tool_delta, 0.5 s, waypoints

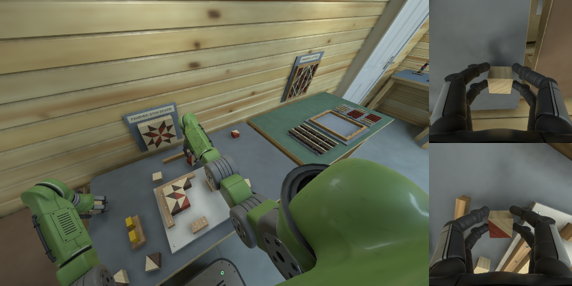R -122 656 552, 0 100 0, 78 0 -63, 33, tips 18 -26 146, 18 23 146, -18 29 147, -18 -29 147. L -527 660 248, -8 98 19, -92 0 -39, 37, tips 18 27 146, 18 -26 146, -18 -30 147, -18 29 147. Base. Camera 712, 0 70 71, 100 0 0

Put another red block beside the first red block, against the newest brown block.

R388488430499500528505t500498500i500504502m500496500r500504500 L499494441501500500502t500501500i500499500m500504500r500497500 B499500500
